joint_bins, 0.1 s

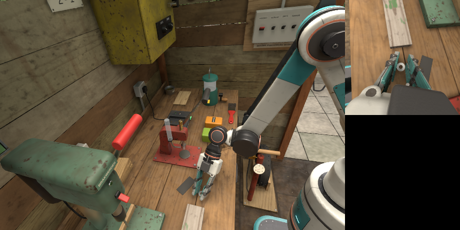R joints 7 34 161 35 81 -78, 544 85 31, 21 55 -81, 93 -37 0, 25. Torso joints 106. Camera 456 465 728, 31 -74 -59, -95 -30 -13

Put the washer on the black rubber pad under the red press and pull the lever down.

129 126 125 128 128 129 1 128
